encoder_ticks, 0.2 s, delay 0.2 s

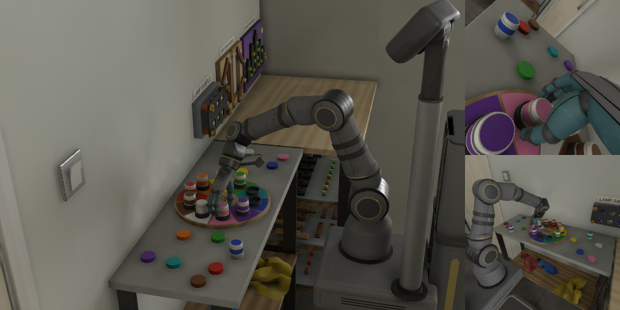R joints -2 17 -18 105 48 64 -106, 464 11 43, -1 0 -100, 38 92 0, 48, tips 12 9 105, 18 69 105, 3 69 105. Torso joints 447. Base. Camera -4 1459 952, 26 -86 -44, -96 -27 -4
2024,2236,1843,3243,2594,2776,837,48,12,9,105,18,69,105,3,69,105,447,0,0,2048

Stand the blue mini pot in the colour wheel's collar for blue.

2002,2180,1846,3250,2565,2782,906,50,12,8,105,18,70,105,3,70,105,447,0,0,2048
